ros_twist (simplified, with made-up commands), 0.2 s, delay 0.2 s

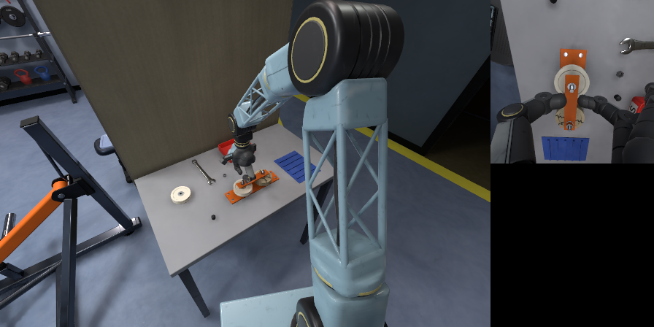R 652 106 110, 0 0 -100, 91 42 0, 17, tips 0 -21 158, 30 124 157, 0 19 160, -30 124 157. Camera 22 191 788, 72 -11 -69, -15 -99 0

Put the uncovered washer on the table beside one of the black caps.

twist: {linear: {x: 0.000, y: -0.005, z: -0.081}, angular: {x: 0.00, y: 0.00, z: 0.00}}
gripper: {position: 0.018}
thumb: {thumb_x: 0.000, thumb_y: 0.000, thumb_z: 0.000}
index: {index_x: 0.000, index_y: 0.000, index_z: 0.000}
middle: {middle_x: 0.000, middle_y: 0.000, middle_z: 0.000}
ring: {ring_x: 0.000, ring_y: 0.000, ring_z: 0.000}
